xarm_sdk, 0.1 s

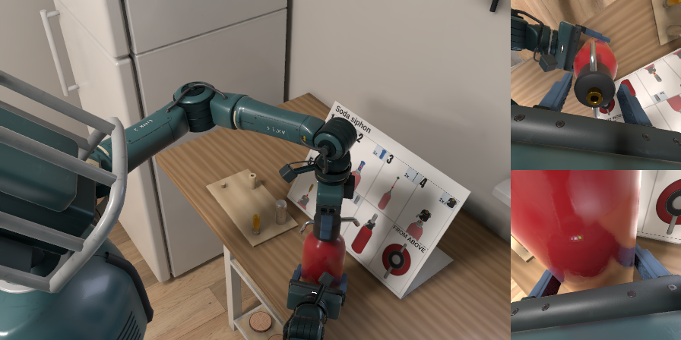R 536 190 64, 47 82 -32, 87 -50 0, 91. L 530 185 258, 0 -2 -100, 39 92 -1, 68. Base. Camera 210 -507 1075, 18 72 -67, 97 -24 0
right.set_servo_cartesian([536.2, 189.9, 64.4, 179.4, -71.3, 60.7])
right.set_gripper_position(705)
left.set_servo_cartesian([529.6, 185.5, 257.9, -179.3, 0.5, 157.2])
left.set_gripper_position(522)
base.move(0.0, 0.0, 0.0)

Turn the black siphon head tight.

right.set_servo_cartesian([536.4, 189.8, 64.6, 178.0, -71.1, 62.0])
right.set_gripper_position(618)
left.set_servo_cartesian([529.6, 185.4, 268.9, -179.3, 0.0, 184.2])
base.move(-0.1, 0.2, 0.0)
